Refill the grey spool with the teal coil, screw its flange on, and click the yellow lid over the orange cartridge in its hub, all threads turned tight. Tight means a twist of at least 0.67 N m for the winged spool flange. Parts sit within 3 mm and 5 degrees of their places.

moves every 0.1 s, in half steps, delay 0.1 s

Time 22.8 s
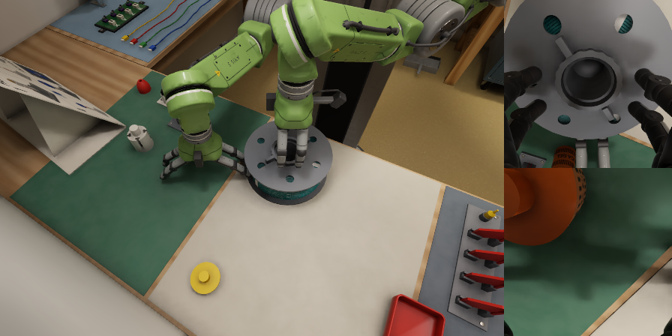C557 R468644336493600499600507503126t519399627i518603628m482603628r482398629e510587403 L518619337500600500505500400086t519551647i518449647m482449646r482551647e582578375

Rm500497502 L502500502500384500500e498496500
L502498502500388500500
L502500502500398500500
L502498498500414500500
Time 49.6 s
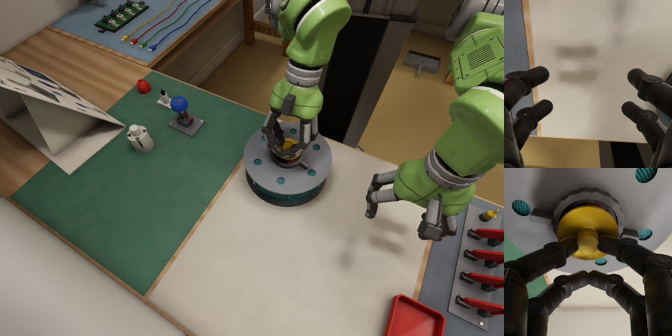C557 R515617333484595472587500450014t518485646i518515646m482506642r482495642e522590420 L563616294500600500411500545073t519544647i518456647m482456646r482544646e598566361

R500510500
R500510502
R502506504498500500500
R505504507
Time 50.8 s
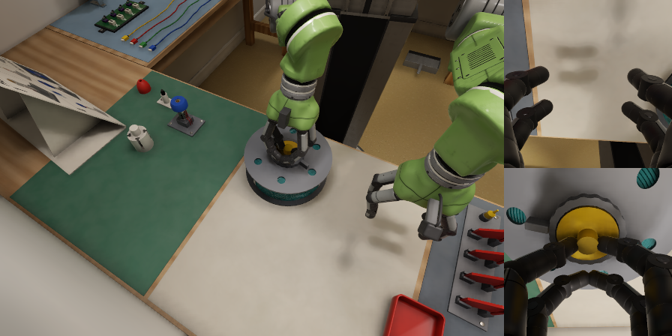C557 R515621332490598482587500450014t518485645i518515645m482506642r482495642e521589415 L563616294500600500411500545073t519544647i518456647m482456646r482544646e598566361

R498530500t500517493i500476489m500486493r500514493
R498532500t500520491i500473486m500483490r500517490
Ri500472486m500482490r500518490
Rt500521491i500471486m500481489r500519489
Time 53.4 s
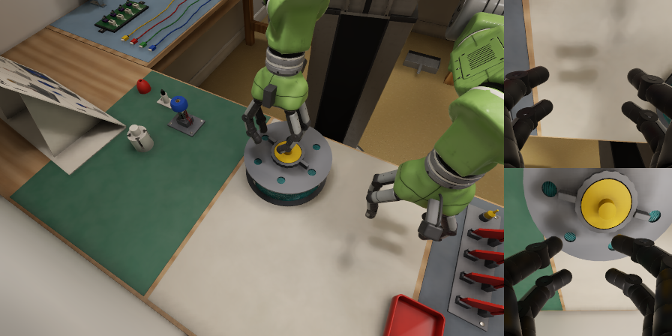C557 R507607333490598482587500450049t518467646i518532646m482529646r482472646e520582413 L563616294500600500411500545073t519544647i518456647m482456646r482544646e598566361

R445478509t500499500i500502500m500504500r500496500
R470488506r500498500
hold
hold
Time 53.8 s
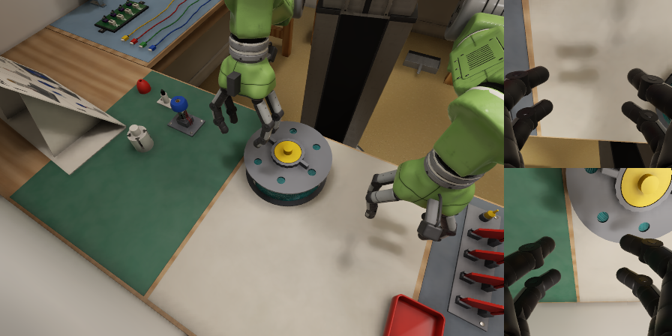C557 R495603335490598482587500450060t518462646i518538647m482537646r482463647e518578412 L563616294500600500411500545073t519544647i518456647m482456646r482544646e598566361

hold
hold
hold
hold
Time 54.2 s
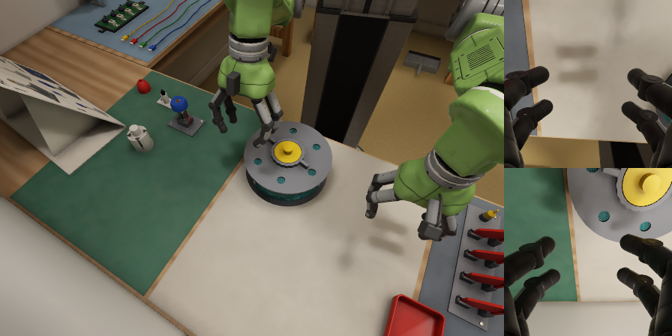C557 R495603335490598482587500450060t518462647i518538647m482538646r482462646e518578412 L563616294500600500411500545073t519544647i518456647m482456646r482544646e598566361

hold
hold
hold
hold
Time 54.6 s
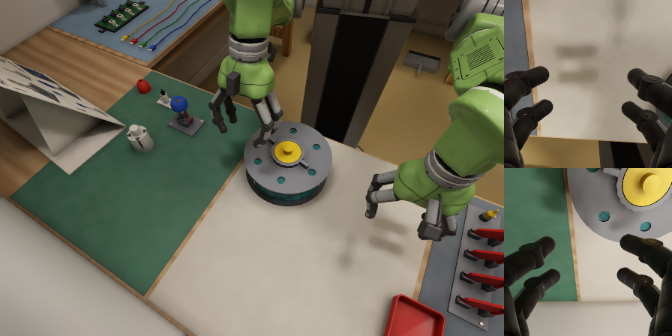C557 R495603335490598482587500450060t518462647i518538647m482538646r482462646e518578412 L563616294500600500411500545073t519544647i518456647m482456646r482544646e598566361

hold
hold
hold
hold
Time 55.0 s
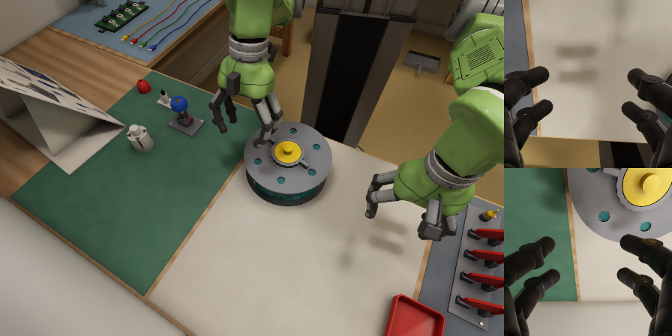C557 R495603335490598482587500450060t518462647i518538647m482538646r482462646e518578412 L563616294500600500411500545073t519544647i518456647m482456646r482544646e598566361

done
